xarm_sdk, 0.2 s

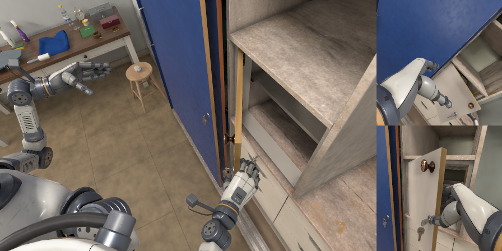R 347 -389 295, 77 18 -62, 60 -56 58, 50, tips 15 14 124, 21 80 125, 4 79 125, -13 80 121, -28 82 109. L 427 53 551, 9 -97 -24, -100 -9 0, 96, tips 15 12 123, 21 -106 124, 4 -106 125, -13 -107 122, -28 -104 102. Camera 21 -439 984, 53 30 -79, 30 -94 -15
right.set_servo_cartesian([346.6, -388.8, 294.6, 136.9, -32.3, 73.5])
right.set_gripper_position(444)
right.move_thumb(14.8, 14.0, 124.0)
right.move_index(20.7, 79.6, 125.0)
right.move_middle(4.4, 78.7, 125.4)
right.move_ring(-12.5, 80.2, 121.3)
right.move_little(-27.6, 82.3, 109.1)
left.set_servo_cartesian([426.6, 52.5, 550.6, 179.4, -76.4, -84.3])
left.set_gripper_position(850)
left.move_thumb(15.0, 12.0, 123.1)
left.move_index(21.1, -105.6, 124.2)
left.move_middle(4.0, -106.2, 125.3)
left.move_ring(-12.6, -106.9, 121.5)
left.move_little(-28.2, -104.4, 102.2)

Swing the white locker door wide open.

right.set_servo_cartesian([345.1, -334.0, 294.7, 138.4, -32.0, 78.3])
right.set_gripper_position(441)
right.move_thumb(14.9, 14.0, 123.9)
right.move_index(21.3, 79.0, 125.0)
right.move_middle(4.4, 78.9, 125.4)
right.move_ring(-12.4, 79.5, 121.5)
right.move_little(-27.5, 82.4, 109.1)
left.set_servo_cartesian([426.8, 52.5, 550.6, 179.4, -76.4, -84.3])
